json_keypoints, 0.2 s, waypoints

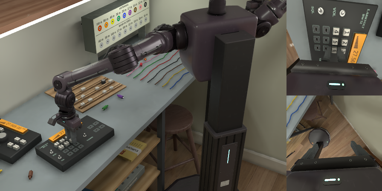R 325 -393 329, 0 0 -100, 0 -100 0, 110. L 21 678 55, -1 1 -100, 84 54 0, 20. Base. Camera -1244 736 1038, 81 -25 -53, -31 -95 -3
{"right": {"points": [325.7, -393.4, 449.4, 325.4, -328.3, 329.5, 325.4, -458.3, 329.4]}, "left": {"points": [21.5, 677.7, 175.1, 37.7, 689.2, 55.1, 4.0, 667.6, 55.2]}, "base": [0.0, 0.0, 0.000]}

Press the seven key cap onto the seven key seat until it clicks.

{"right": {"points": [325.8, -393.4, 449.3, 325.5, -328.3, 329.4, 325.5, -458.3, 329.2]}, "left": {"points": [21.2, 677.5, 176.0, 37.4, 689.0, 56.0, 3.7, 667.4, 56.1]}, "base": [0.0, -0.1, 0.000]}
